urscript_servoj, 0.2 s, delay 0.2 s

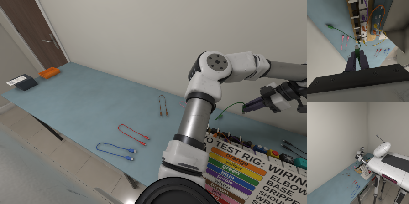R joints -11 113 100 81 77 113 21, 739 -176 253, -3 51 -86, -100 -7 -1, 13. Torso joints 669. Base. Camera 243 36 643, 63 31 -71, 44 -90 0
servoj([-0.1895, 1.9718, 1.7423, 1.4122, 1.3371, 1.9798, 0.3663])
rq_move(225)
set_torso([0.669])
set_base([0.000, 0.000, 0.0000])

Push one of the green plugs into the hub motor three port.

servoj([-0.2012, 1.9807, 1.7555, 1.4336, 1.2985, 1.9620, 0.3038])
rq_move(255)
set_torso([0.670])
set_base([0.000, 0.000, -0.0001])
